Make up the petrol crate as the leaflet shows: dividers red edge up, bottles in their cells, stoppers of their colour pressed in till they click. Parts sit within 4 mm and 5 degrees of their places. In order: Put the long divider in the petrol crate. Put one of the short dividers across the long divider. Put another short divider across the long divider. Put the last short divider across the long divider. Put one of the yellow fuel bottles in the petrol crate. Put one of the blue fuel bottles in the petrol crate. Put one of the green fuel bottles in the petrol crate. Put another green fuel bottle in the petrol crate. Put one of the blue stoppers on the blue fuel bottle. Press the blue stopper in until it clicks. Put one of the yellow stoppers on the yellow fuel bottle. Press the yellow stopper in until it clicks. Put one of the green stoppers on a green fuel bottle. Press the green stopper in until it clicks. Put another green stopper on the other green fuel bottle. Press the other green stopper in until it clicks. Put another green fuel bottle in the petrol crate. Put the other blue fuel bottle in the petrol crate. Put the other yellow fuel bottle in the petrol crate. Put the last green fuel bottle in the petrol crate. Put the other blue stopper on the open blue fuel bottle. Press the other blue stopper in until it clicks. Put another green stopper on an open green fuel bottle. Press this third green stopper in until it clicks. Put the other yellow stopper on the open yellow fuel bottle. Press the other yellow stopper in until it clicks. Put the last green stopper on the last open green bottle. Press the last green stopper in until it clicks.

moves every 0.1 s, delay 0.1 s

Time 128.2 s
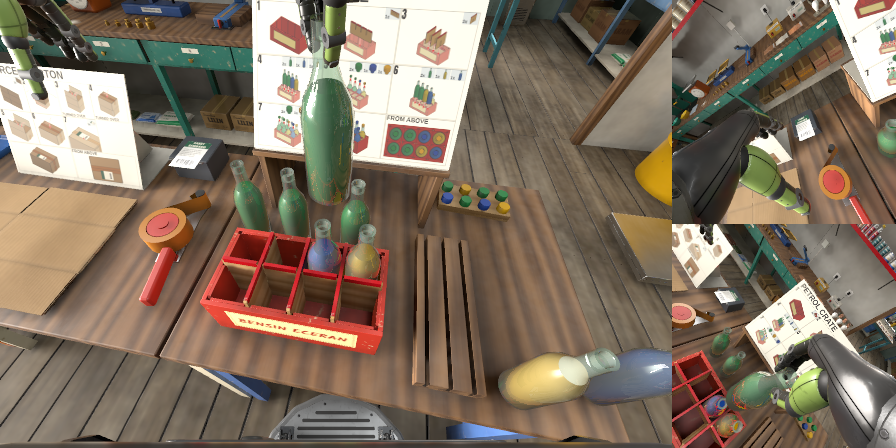C552 R491527327501600499470501595019t516530624i524564625m507563625r489543556l478542551e572486278 L404545357500600500500500400096t515512623i521394624m504394625r487393622l472396602e376538274 E500552

R463516495501497501500e470500510
R471526496501496501500e476504511
R479533497500496501500e483506511
R488539497500497500500e488507512
R494539497500497500500e491507511
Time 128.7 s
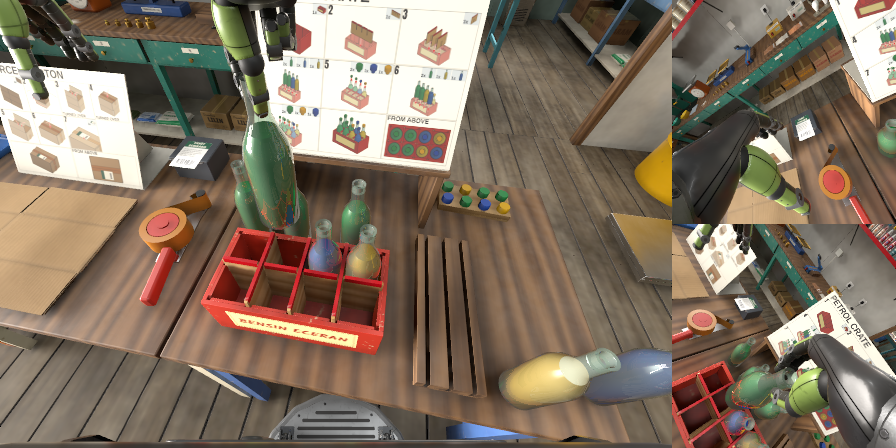C552 R476544325501600499464501593019t516530624i524565625m507563625r489543556l478542551e561488284 L404545357500600500500500400096t515512623i521394624m504394625r487393622l472396602e377538274 E500552

R498534498500498501500e494507509
R500528498e495506507
R501517498
R501510498
R502503498500499500500
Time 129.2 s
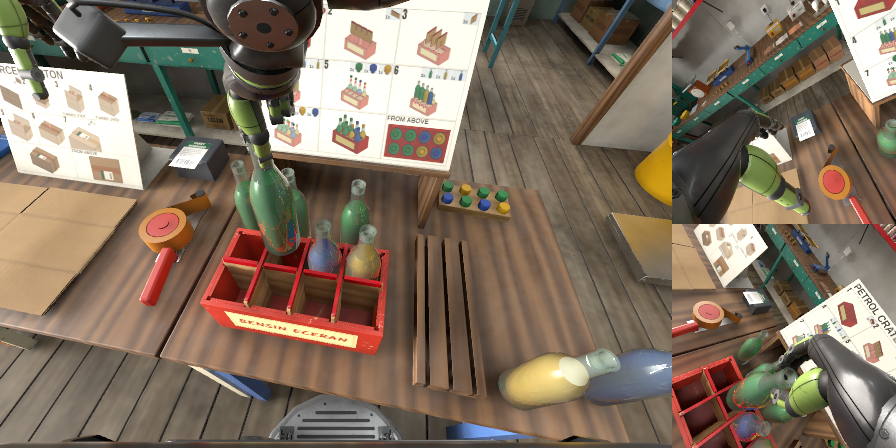C552 R475559325500600499463501593019t516530624i524564625m507563625r489543556l478542551e559490287 L404545356500600500500500400096t515512623i521394624m504394625r487393622l472396602e376538274 E500552

hold
hold
hold
hold
hold
